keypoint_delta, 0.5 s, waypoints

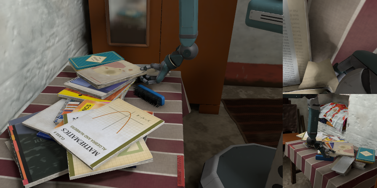R 8 478 1093, -91 7 41, 1 99 -15, 10, tips 16 36 124, 24 59 126, 5 62 125. Camera 1122, 0 47 88, 100 0 0

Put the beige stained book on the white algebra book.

R499483495509475509502454512t503530485i495476489m500491496
